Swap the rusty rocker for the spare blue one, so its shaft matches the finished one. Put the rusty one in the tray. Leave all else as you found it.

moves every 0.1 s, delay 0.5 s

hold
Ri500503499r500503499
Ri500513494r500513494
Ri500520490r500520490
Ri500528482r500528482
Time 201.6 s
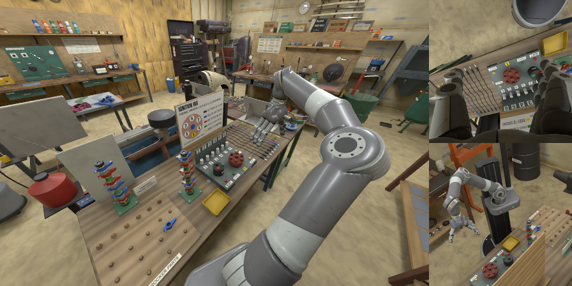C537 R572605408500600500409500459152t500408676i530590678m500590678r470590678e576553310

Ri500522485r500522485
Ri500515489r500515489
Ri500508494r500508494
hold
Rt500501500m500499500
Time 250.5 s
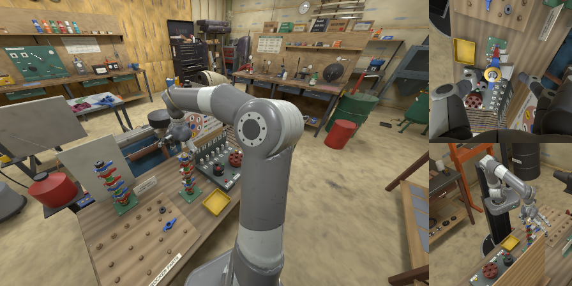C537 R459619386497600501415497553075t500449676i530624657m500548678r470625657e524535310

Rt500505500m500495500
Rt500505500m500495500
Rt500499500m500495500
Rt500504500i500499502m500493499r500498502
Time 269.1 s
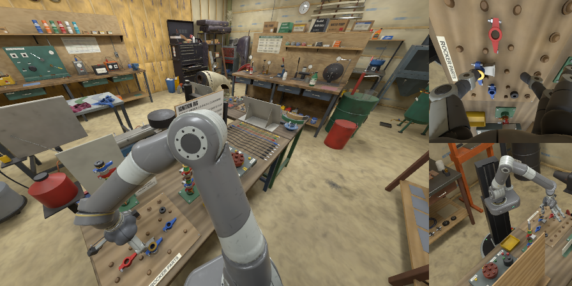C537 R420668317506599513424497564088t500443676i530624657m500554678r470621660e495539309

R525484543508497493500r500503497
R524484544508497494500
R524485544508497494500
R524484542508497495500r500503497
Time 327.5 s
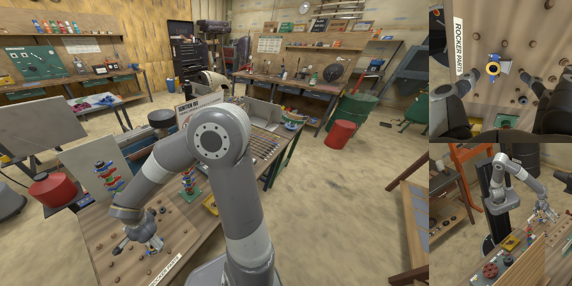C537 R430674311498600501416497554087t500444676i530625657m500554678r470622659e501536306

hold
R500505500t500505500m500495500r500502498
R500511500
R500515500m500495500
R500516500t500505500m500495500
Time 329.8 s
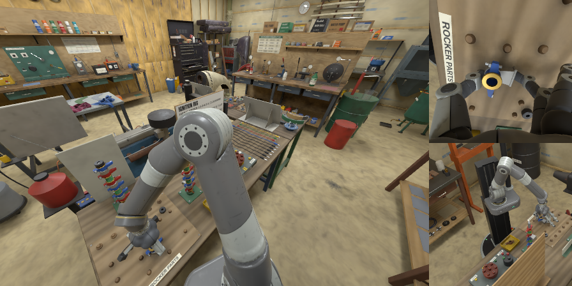C537 R430686311498600501415498553056t500458676i530619662m500538678r470615666e494541312

R502467503i500492505
R503459507i500492504r500499501
R505455514
R508454521
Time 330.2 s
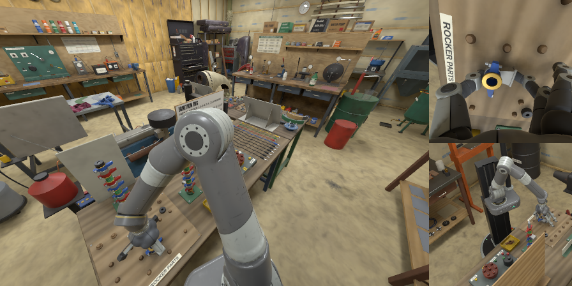C537 R430685311498600501415498553056t500458676i530608669m500538678r470608670e496540311

R510454526i500497501r500499500
R511454527
R511454528
R511454528
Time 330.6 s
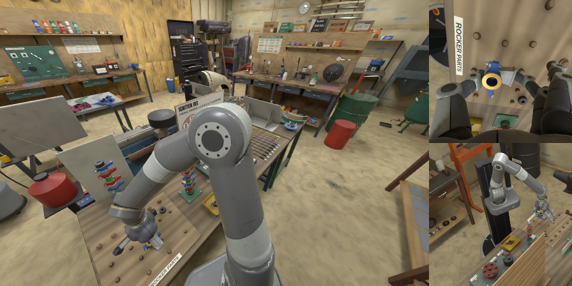C537 R430672312497600501415497553056t500458676i530600674m500538678r470608670e504535305

R511455528
R511455529
R512456530
R513457531
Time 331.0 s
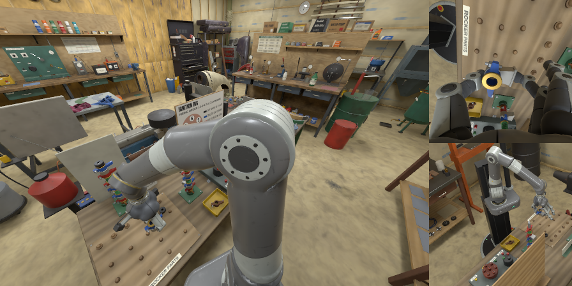C537 R434652323497600501415497553056t500458676i530595676m500538678r470603673e513529289

R514460534
R515464538
R516470542500501500500
R518475545
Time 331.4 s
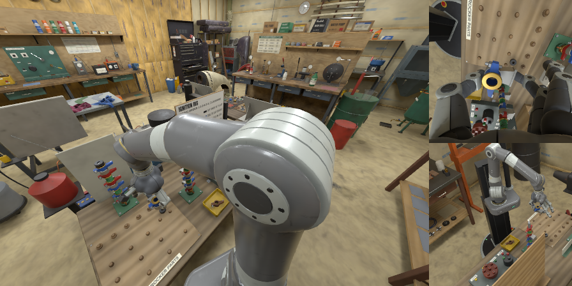C537 R439631335497600501415497553056t500458676i530595676m500538678r470601675e514528277

R519481546
R519487547e510508539
R517492546
R517496542
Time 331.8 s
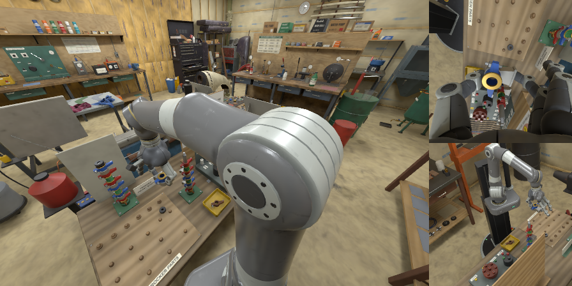C537 R445614350497600501415497553056t500458676i530595676m500538678r470601675e515528280

R512498531
R508499520
R504499510
hold
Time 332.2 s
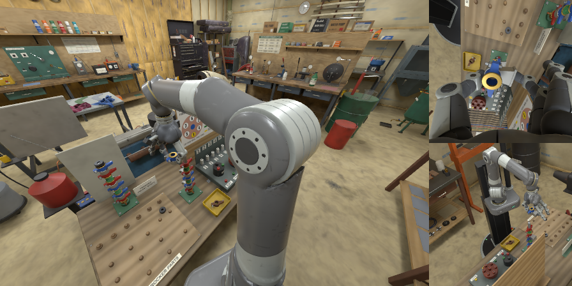C537 R453605370497600501415497553056t500458676i530595676m500538678r470601675e519530294

hold
hold
R500505500
R500510499500500499500
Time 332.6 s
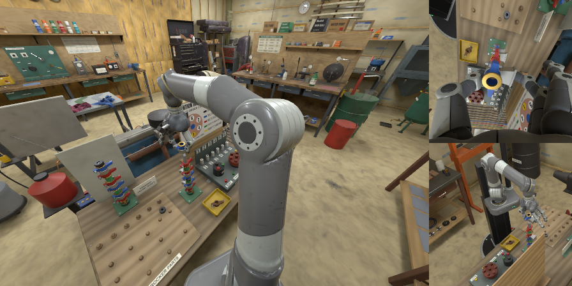C537 R460604385497600501415497553056t500458676i530595676m500538678r470601675e522534307

R500512499
R500512500
R500510500
R500507500
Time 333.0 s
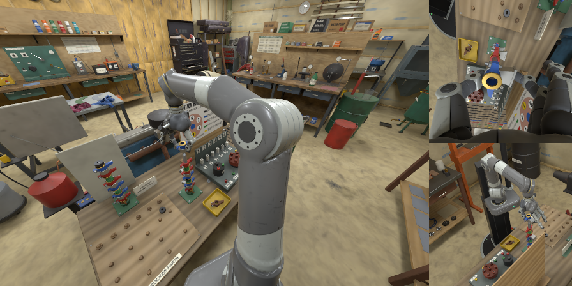C537 R460604386497600501415497553056t500458676i530595676m500538678r470601675e522534306

R500505499
R500505500
R500507500
R500510500
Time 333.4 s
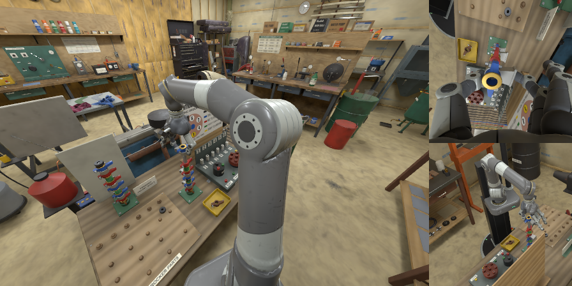C537 R460609386498600501415498553056t500458676i530595676m500538678r470601675e522534307

R500511500
R500510500
R500510500
R500510500
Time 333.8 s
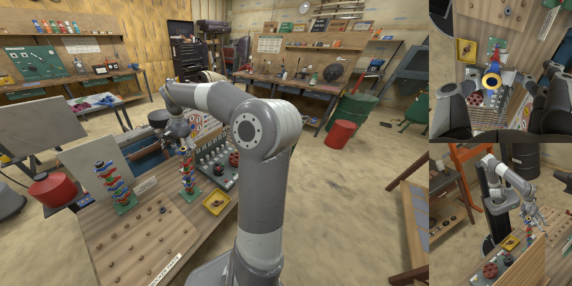C537 R459613386498600501415498553056t500458676i530595676m500538678r470601675e522534308

R500510500
R500509500
R500506500
hold
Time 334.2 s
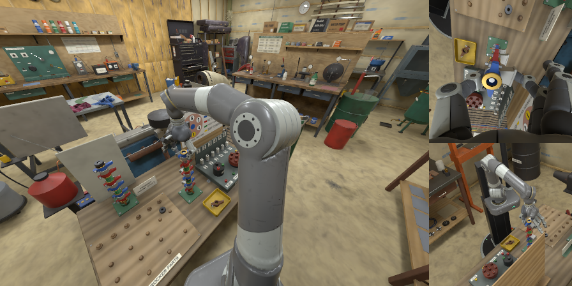C537 R459618386498600501415498553056t500458676i530595676m500538678r470601675e522534309

hold
Rt500511498m500484496r500506497
R501501500500499500500t500504499m500494499r500502499
Rt500499500m500501500r500499500
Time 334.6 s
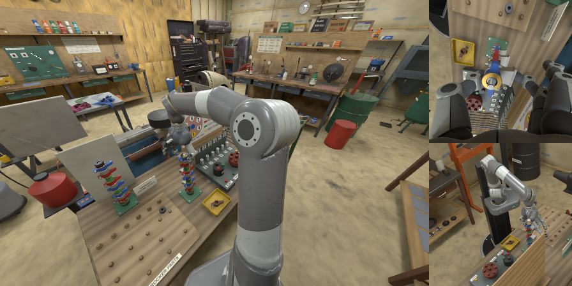C537 R459622386498600501415498553056t500458676i530595676m500538678r470601675e522535310

R500501500t500498500m500502500r500497502
Rt500496500m500503500r500498501
R500499500t500496500m500504500r500497502
R500489500t500492500i500514493m500508500r500511493
R499477499500501500500t500495500i500520489m500506500r500512492
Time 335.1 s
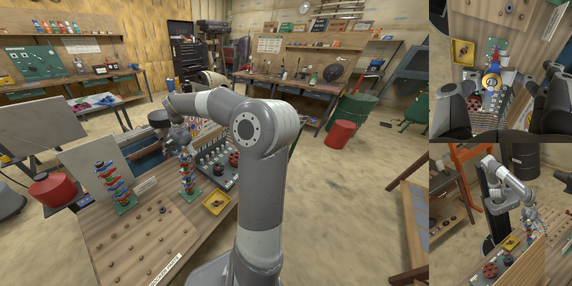C537 R459622386498600501415498553057t500458676i530595676m500539678r470604673e522535310

R496468495i500522486r500518488
R492463491500501500500i500516489r500510492e499496492
R487468486500502500500i500511491
R484480483500503500500i500507494r500505496
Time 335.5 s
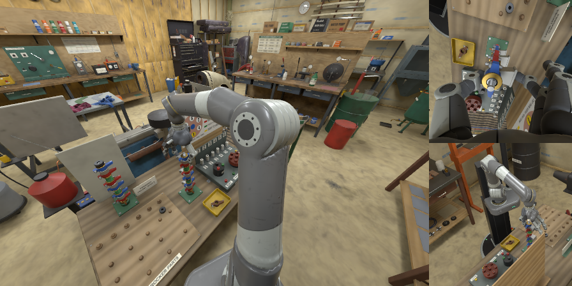C537 R459622386498600501415498553063t500455676i530595676m500541678r470601675e522535309

R479500478499503499500r500506495
R478519476499503499500i500505496
R479534478499504500500i500505496
R480542479500504500500r500505496
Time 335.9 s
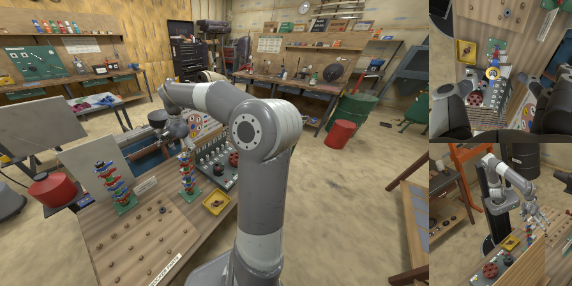C537 R457608383498600502416497554073t500450676i530619661m500547678r470614666e521533305

R482546480500503500500i500503497r500504497
R483548482500503500500r500505496
R484548482500503500500r500505496
R484547482500503501500r500505495e494508518
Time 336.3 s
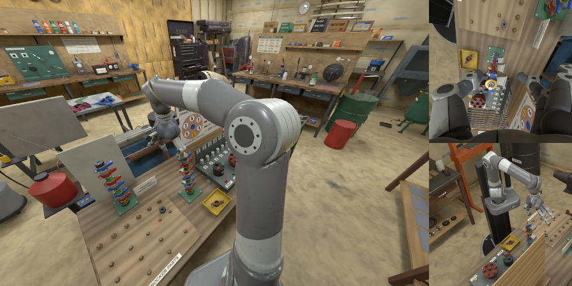C537 R449609374499600501418498558073t500450676i530620661m500547678r470615665e519532303

R483547482500503501500r500505496e492510520
R484548483500503501500r500505496
R484547483500503500500
R485543484500502500500r500503497
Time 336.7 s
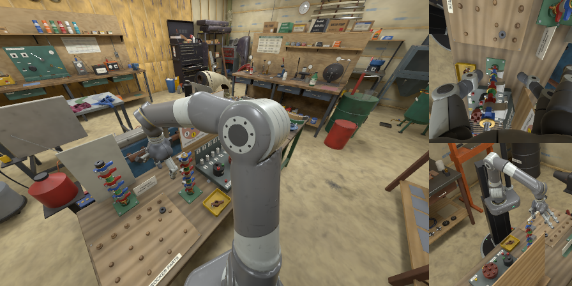C537 R440631365500600501422500563073t500450676i530624657m500547678r470620662e515534308

R489532489500502501500
R493519493
R497509495
R499505497
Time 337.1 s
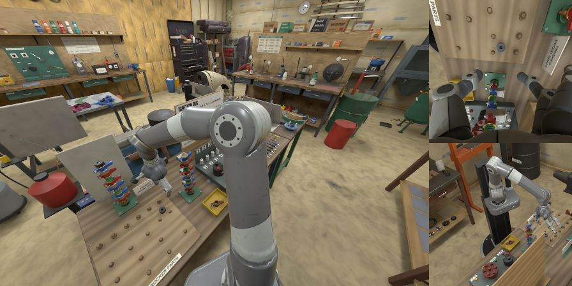C537 R433650358500600500425500566073t500450676i530625657m500547678r470622660e511538315

R499503500500500500500
hold
R500500500
hold
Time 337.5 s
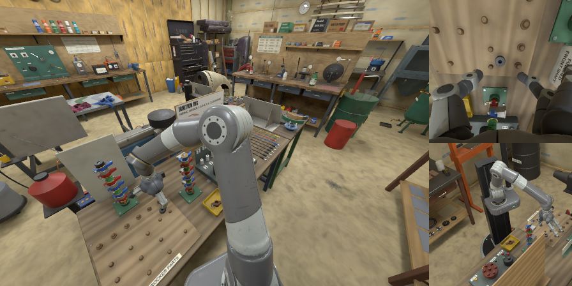C537 R428665352500600500427500568073t500450676i530625657m500547678r470625657e505543321

hold
hold
R500505501t500504500m500496500
R500510501t500505500m500495500
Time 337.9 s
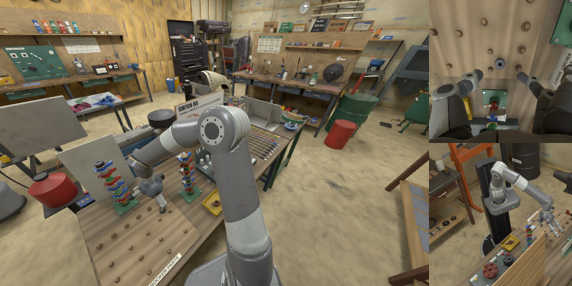C537 R428667352500600500427500568073t500450676i530625657m500547678r470625657e504543322

R501514501
R501515500t500505500m500495500
R500515499t500505500m500495500
R500516500t500505500m500495500
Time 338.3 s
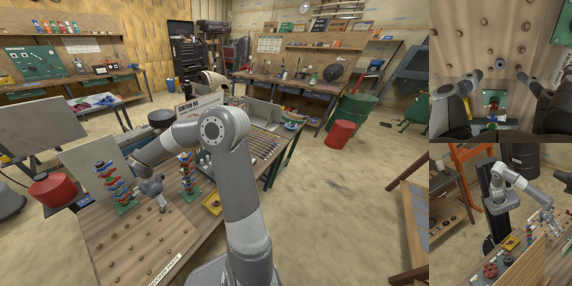C537 R428666352500600500427500568073t500450676i530625657m500547678r470625657e505543322

R501517500t500505500m500495500
R501516500t500505500m500495500
R501515500t500505500m500496500e497507509
R500514500t500505500m500496500e497507509
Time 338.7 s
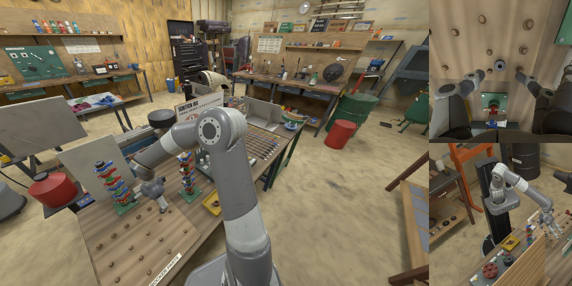C537 R428672352500600500427500568064t500455676i530625657m500542678r470625657e503545325

R500512501t500505500m500496500e497506506
R500510500t500505500m500496500
R501507500t500505500m500496500
R500504500t500505500m500496500
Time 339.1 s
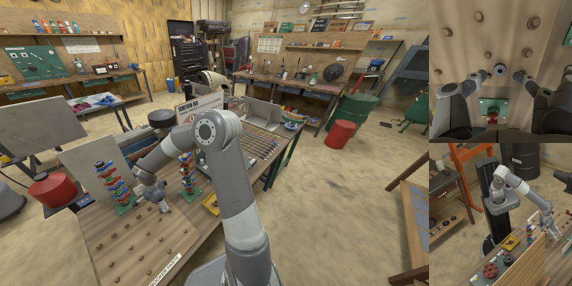C537 R428679352500600500427500568053t500460676i530625657m500537678r470625657e501548328

R500502500t500505500m500496500
Rt500505500m500496500
Rt500505500m500496500
Rt500505500m500496500
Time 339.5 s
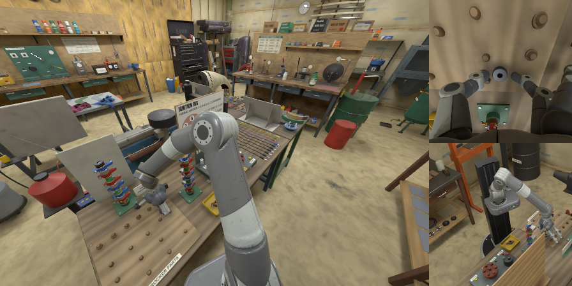C537 R428685352500600500427500568043t500465676i530625657m500532678r470625657e499551331

Rt500501500m500496500
Rt500502499i500499501m500496499r500499501
Rt500507497i500494505m500489496r500494505
Rt500513496i500493506m500482494r500493506
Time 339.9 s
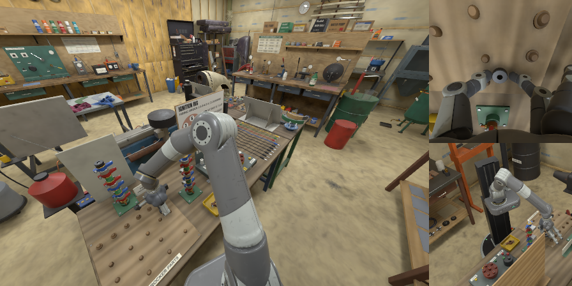C537 R428686352500600500427500568034t500470676i530625657m500527678r470625657e499551331

Rt500513496i500493506m500481493r500493506
R500499500t500513496i500492506m500481493r500492506
R500497500i500492506r500492506
R500494500i500492506r500492506
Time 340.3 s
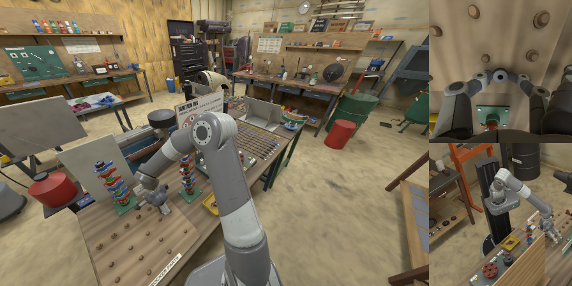C537 R428686352500600500427500568029t500472676i530624657m500525678r470624657e499551331

R500487500i500492505r500492505
R500478501500499500500i500492505r500492505
R501467501500497500500i500492505r500492505
R503459502500493500500i500492504r500492504
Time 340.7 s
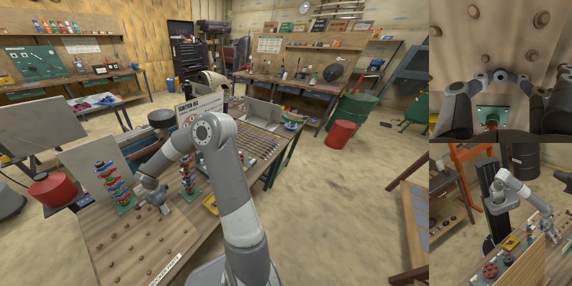C537 R428686352500600500427500568026t500474675i530615665m500524677r470615664e499551331

R506454504500485500500
R508452507500478500500
R510451509500473499500i500495502r500495502e521488486
R511450510500471499500
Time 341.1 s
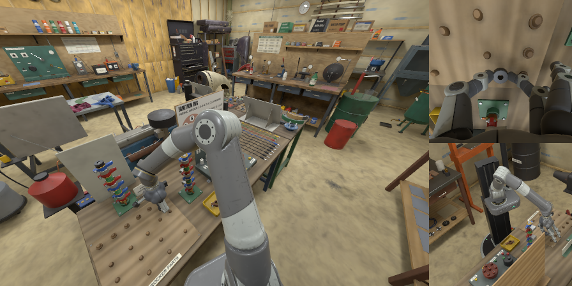C537 R428676352500600500426500567026t500474675i530605672m500524677r470605672e502547327

R511450511499470499500
R511450510499470499500
R511450510500470500500
R512450510500469500500
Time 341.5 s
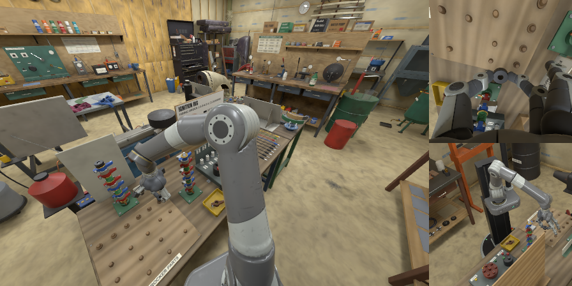C537 R432655355499600501409499541026t500474675i530598675m500524677r470598675e511540318

R513450511500469499500
R513452513499468499500e510499497
R516456516499467499500e511501502
R520462519500466499500e510501503
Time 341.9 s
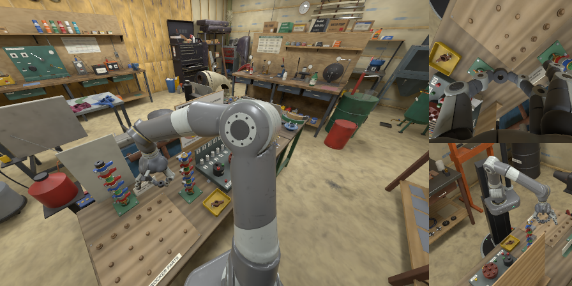C537 R436636359499600500400499501026t500474675i530595676m500524677r470595676e517536313

R523472521500465499500e511502506
R526481523500465499500e513504509
R529491527500467499500
R530500527500469500500
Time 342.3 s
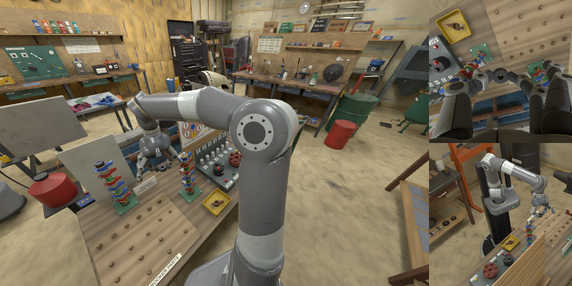C537 R442614364499600500411499454026t500474675i530595676m500524677r470595676e522534307

R525505523500476500500
R517506516500484499500
R508504508500492499500
hold
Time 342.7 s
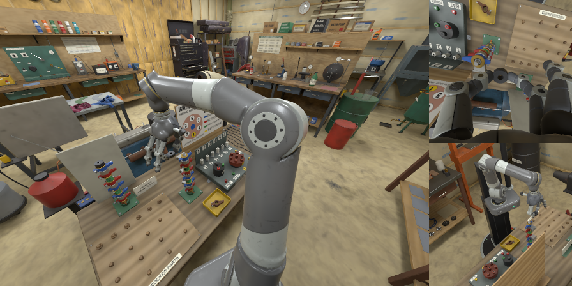C537 R454603375500600500453500412026t500474675i530595676m500524677r470595676e528535310

hold
hold
R500503500
R501507500
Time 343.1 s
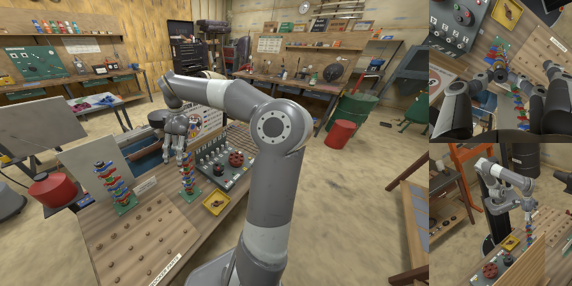C537 R462605382500600499478499403026t500474675i530595676m500524677r470595676e533537313

R501507500
R500506500
R500505500
R500505500500504500500
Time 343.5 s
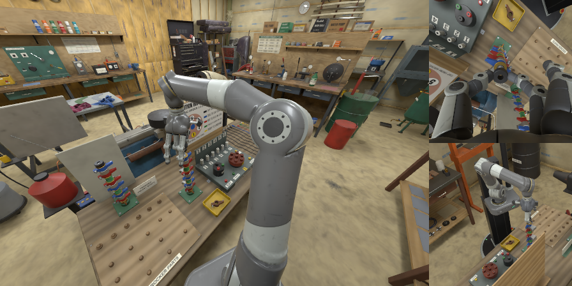C537 R462605382500600500478500402026t500474675i530595676m500524677r470595676e533537313

R500503500500522500500
R500501500500541500500e494496492
R500501500500550500500
R500501500500551500500
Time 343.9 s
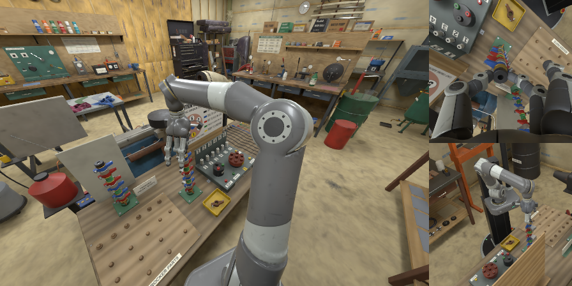C537 R462608382500600500478500403026t500474675i530595676m500524677r470595676e533538314

R499501500500551500500
R499501500500551500500
R499501500500551500500e493497494
R499501500500551500500
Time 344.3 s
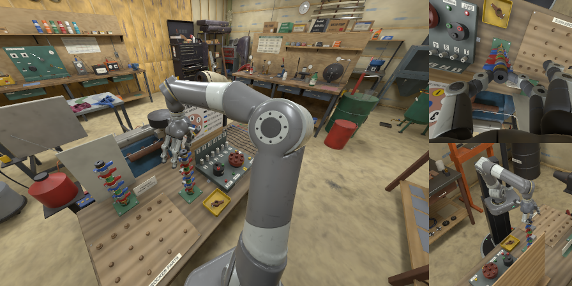C537 R462609382500600500439500421026t500475675i530595676m500524677r470595676e532537312

R500501501500550500500
R500501501500549500500
R499501501500549500500
R500501501500549500500
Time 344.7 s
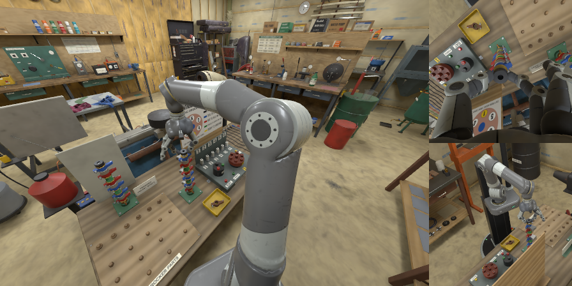C537 R462609382500600500401500488026t500474675i530595676m500524677r470595676e527534308

R500501501500548500500e497500498
R500501501500548500500
R500501501500549500500
R500501501500549500500
